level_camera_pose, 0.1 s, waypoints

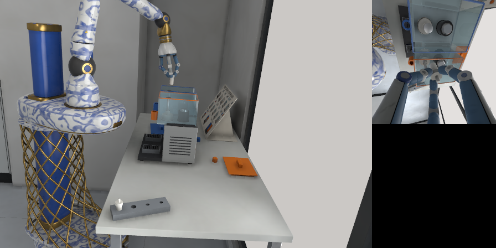R -54 230 1402, 23 97 -11, 89 -25 -39, 18, tips 0 -12 145, 17 9 147, -18 9 147. Base. Camera 1349, 3 32 95, 100 -9 0
R487558600523597489589475461018t500500500i500500500m500500500 B500500500

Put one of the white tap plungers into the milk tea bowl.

R467561619522597490590476463003t500510494i479492490m521492490
